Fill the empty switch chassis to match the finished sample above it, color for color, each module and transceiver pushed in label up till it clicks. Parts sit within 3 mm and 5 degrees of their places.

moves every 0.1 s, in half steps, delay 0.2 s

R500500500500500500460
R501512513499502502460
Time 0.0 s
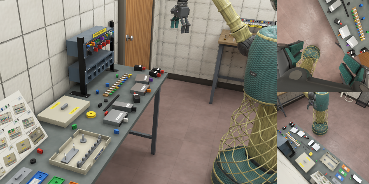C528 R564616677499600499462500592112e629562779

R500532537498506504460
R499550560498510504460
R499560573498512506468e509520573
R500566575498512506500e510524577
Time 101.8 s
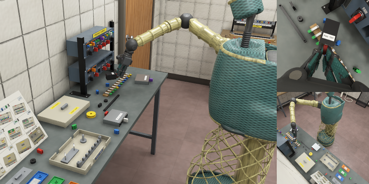C528 R470714723464593489471500596011e593627784

R484498519499538502500
R484498519500540500500
R483498521502540501500e480486479
R479500520502536501500
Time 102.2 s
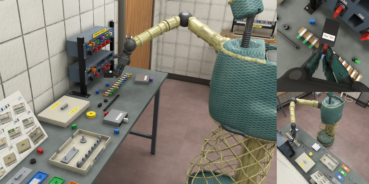C528 R466714728462593499500501600011e590623781

R475500520502534501500
R475498520502528501500
R477498514500520500500
R483500510499514502500
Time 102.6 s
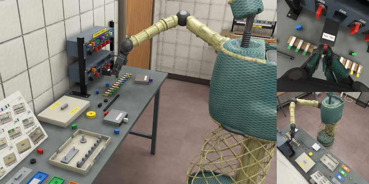C528 R461714732464593510527500596011e585621776

R486500507
R490498504
hold
hold
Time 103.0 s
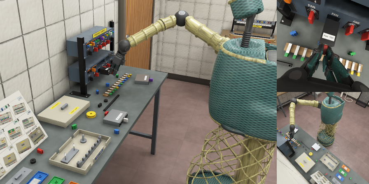C528 R457714735464592513535500594011e582620773

hold
hold
R492508503e494512500
R484516507501502503500e490518498
R483514506
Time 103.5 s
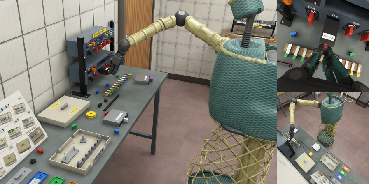C528 R457714735464592513535500594011e581621773

R485506505
R485498505
R483498504
R488500502
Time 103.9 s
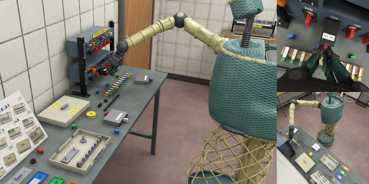C528 R453716736463592514535500594011e579623772

R496500500
hold
hold
R480498507
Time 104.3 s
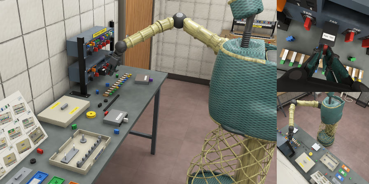C528 R451717737463592514535500594011e578624771

R460498514e477520487
R448500518e471528482
R447500519
R453498515
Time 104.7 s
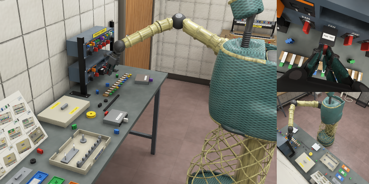C528 R447716739464592513535500594011e575626769

R462498513
R468498511
R466498514
R464498514
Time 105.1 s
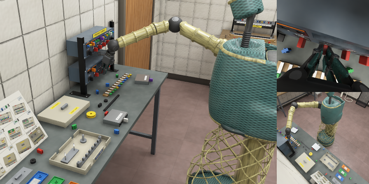C528 R437716742464592513536500593011e570631764

hold
hold
R482500508e502504505
R490500504
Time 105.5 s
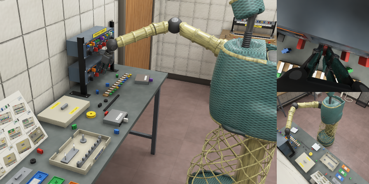C528 R437716742466593513535500594011e568632763

R498500499
R503500497
R506500496
hold
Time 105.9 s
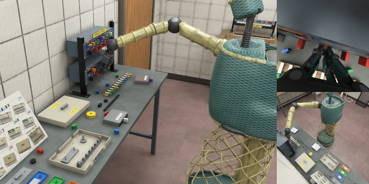C528 R437716743465593513535500594011e569631764

hold
R504500495501500503516
hold
hold
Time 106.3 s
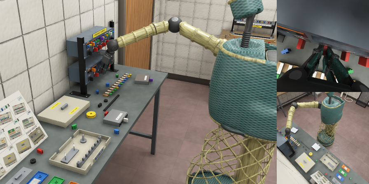C528 R437716742464592513535500594011e569631764

R502498501
R507498499500500500500
R531492489
R557488478e534472527
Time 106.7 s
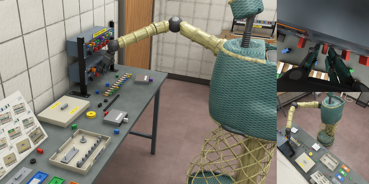C528 R437716742463592514535500594027e570630765

R574494472501500498497e541472532
R578510471499500497500e538476528
R575528470498500495500e533482524
R572536471498500495500e527494524
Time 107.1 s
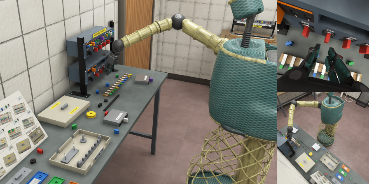C528 R448715738463592514535500594024e576625770

R572540471498500495500e524496521
R571540473498500495500e521498517
R560534475e516498513
R546526482500500496500e513502512
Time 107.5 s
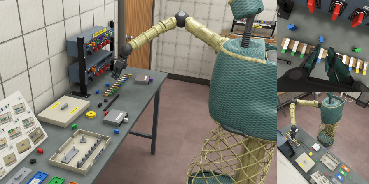C528 R462721733465593513535500594024e583622775

R529516488
R516510492
hold
R503500499
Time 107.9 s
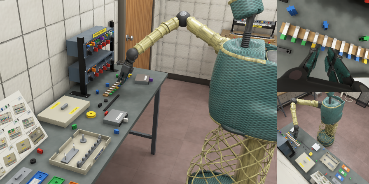C528 R474728728468594513535500594024e586622777

hold
hold
R495522502500502500500
R490542503
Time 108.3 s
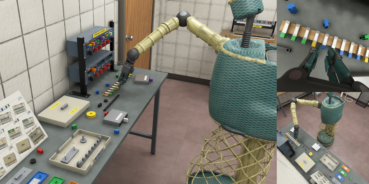C528 R475728728468594513535500594024e586622777

R490542503500502500500
R496530500e491520501
R500518500
R502510501
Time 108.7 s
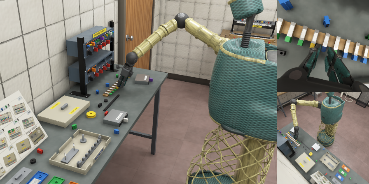C528 R473736728468594513537500593024e583625776

R501506498
R501504498
hold
hold
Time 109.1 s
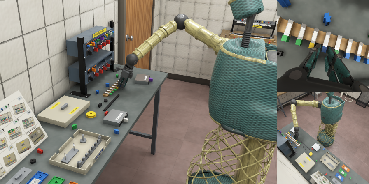C528 R473738728468594513537500593024e582627776

R500500500500500500476
hold
hold
hold
R501494498
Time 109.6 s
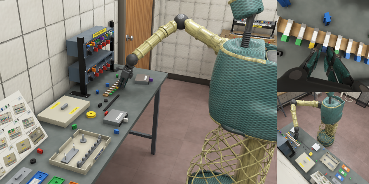C528 R473739729468594513537500593013e582627776

R501472498
R497446497e514478503
R488428487
R477426476
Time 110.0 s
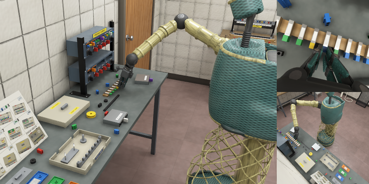C528 R473736728468594513537500593013e583626776

R463438463
R450450452e467488463
R446458446500498500500
R446462446
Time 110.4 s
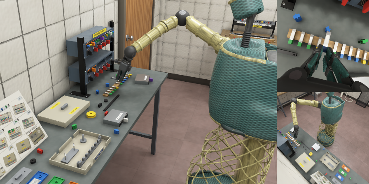C528 R469721724468594513537500593013e582619772

R445462445e457494450
R443462443e457498450
R441460444e457498446
R437460448500498500500e456502443
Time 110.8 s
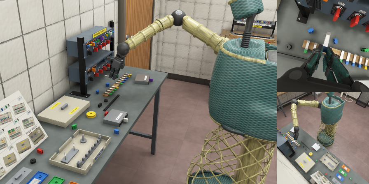C528 R457713712468594512536500593013e573618762

R437466459
R442476472
R454484486
R465490495
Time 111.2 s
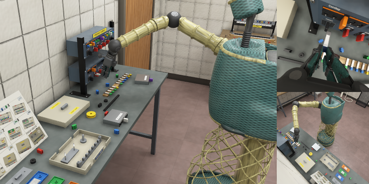C528 R444705701469594512535500594013e563619750

R476494501
R487498501
hold
hold
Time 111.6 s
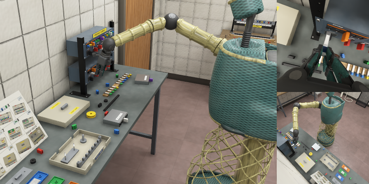C528 R436702699469594512535500594013e559620744

R500498500
hold
R498500499
R495500502499500502500
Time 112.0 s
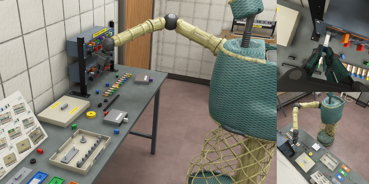C528 R435702700468594512535500594013e558620744

R490500504e496510500
R487500506499502502500e496514500
R484502507
R480500507
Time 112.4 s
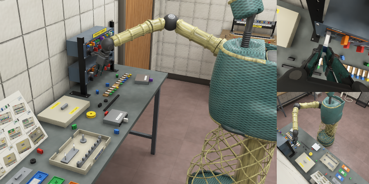C528 R433702700468594512535501594013e558621744

R480498507
R488500504
hold
R500498500
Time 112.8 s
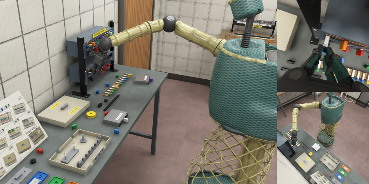C528 R429702702468594511536501593013e556624742

hold
R500498500500500500510
R500500500500500500506
hold
R501500498
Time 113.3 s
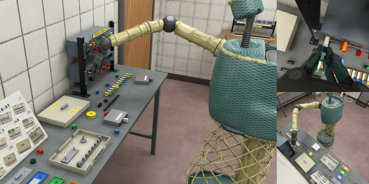C528 R429702702467594511536501593013e556624742

hold
R510500496
R520504493
R523504490502498501500
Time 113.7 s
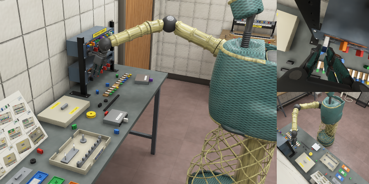C528 R429702702467594511536501593019e556624742

R523504492
R515504495
hold
R501500498
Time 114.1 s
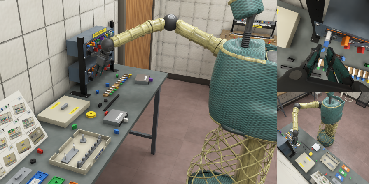C528 R433703700467594512535500594019e558621743

R501500498500500500481
hold
hold
hold
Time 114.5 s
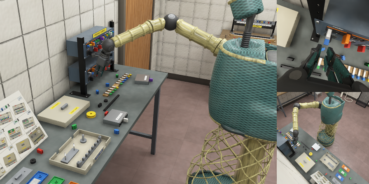C528 R434704700467594512535500594018e558621744

R498498499
R493498501e496510500
R485500505
R474502511
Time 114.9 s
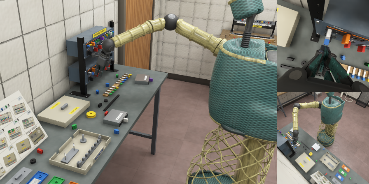C528 R434704700467594512535500594000e558621744

R464502515
R462500513
R468498509
R475498509499500502500
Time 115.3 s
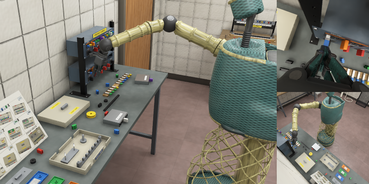C528 R430704702467594512535500594000e556624741

R469498511e489516491
R467500512e493514495
hold
hold
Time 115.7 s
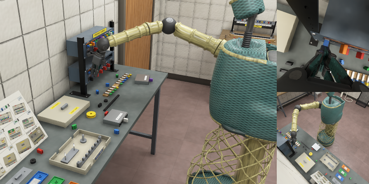C528 R427703703469595511535500594000e554627739

hold
R487500506
R506500496
R531502482e523474524
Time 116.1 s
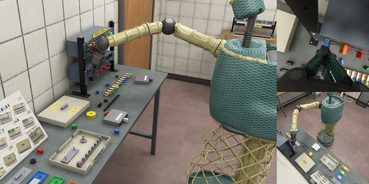C528 R427703703471595511535500594000e553628739

R556504462501498503532e523474524
R564506442e519470512
R559510429501500503500e510468497
R554520420e503476488
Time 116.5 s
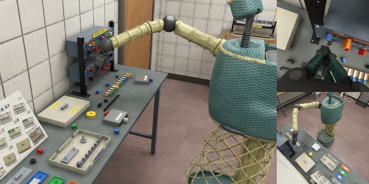C528 R433704699466593512535501594003e557623743

R552518420501500503500e497476480
R553518418501500503500e497476475
R553516418501500503500e494480472
R550518419e493482469
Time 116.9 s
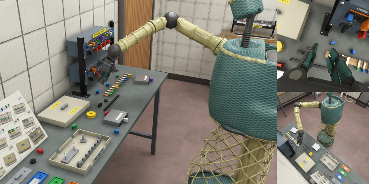C528 R445708683464593513535500594038e559616741

R550518419501500503500e490484466
R552516420e489484463
R552516420501500503500e489484459
R553518416e486486454
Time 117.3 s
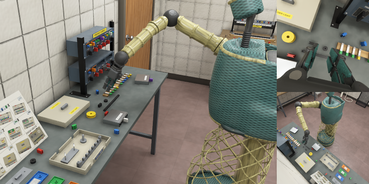C528 R456712665462591514535500594038e557612734

R554520414501500503500e485488451
R555520412501500503500e484490444
R556520410501498503500e484490439
R558518411501498503500e484492438
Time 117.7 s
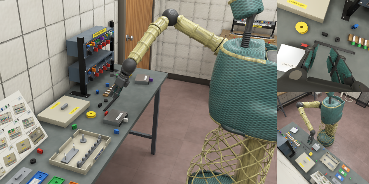C528 R468716647460590515535500594038e554609724

R557518413501500503500e485496436
R553520416501500503500e485500436
R549518423501500503500e487500436
R538512438501500503500e491500449
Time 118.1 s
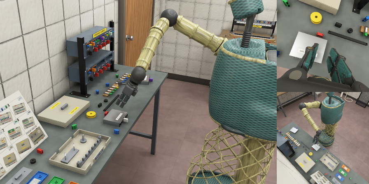C528 R480720627458589515534500594038e551607710

R527508455
R517506474
R510504487
R505502493
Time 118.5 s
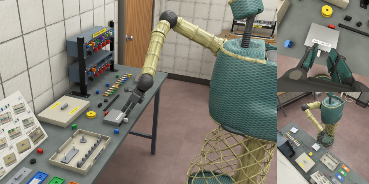C528 R488723613456588516534500594038e549607699

hold
hold
hold
R501526498499500502500
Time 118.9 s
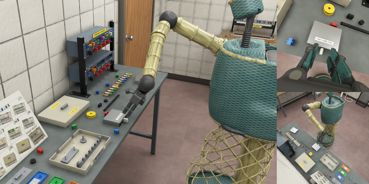C528 R490724611456588516534500594038e548607697

R502552496e485530490
R502558496e482536491
R501544498
R502530501
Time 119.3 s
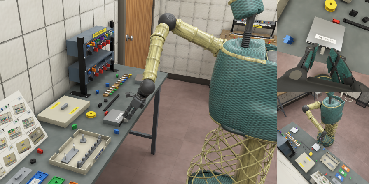C528 R490731611456588516534500594038e547610696

R502520501
R500514500
R498510499
hold
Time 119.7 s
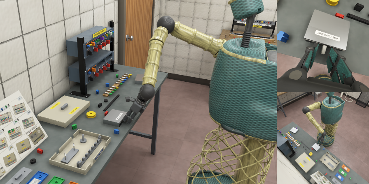C528 R490737611455588516534500594038e545614694

hold
hold
R500500500500500500462
hold
hold
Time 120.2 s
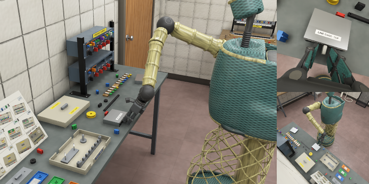C528 R490738611455588516534500594038e544615693

hold
hold
hold
R500482500
